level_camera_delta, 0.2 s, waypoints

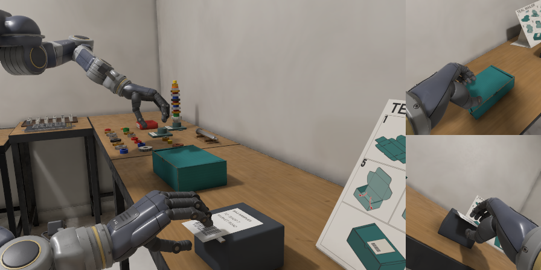R -26 257 514, 74 53 41, 46 -85 26, 33, tips 15 23 124, 21 71 125, 4 71 125, -13 71 122, -27 74 109. L -153 157 1037, 29 90 -33, -96 27 -12, 45, tips 15 -17 125, 21 -77 125, 4 -77 126, -13 -77 122, -28 -79 110. Base. Camera 1095, -1 20 98, 100 3 0

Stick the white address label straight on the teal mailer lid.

R510501505500500500501t500500500i500500500m500500500l500501500 L500500500500500500501t500500500i500500501l500500500 B500500500
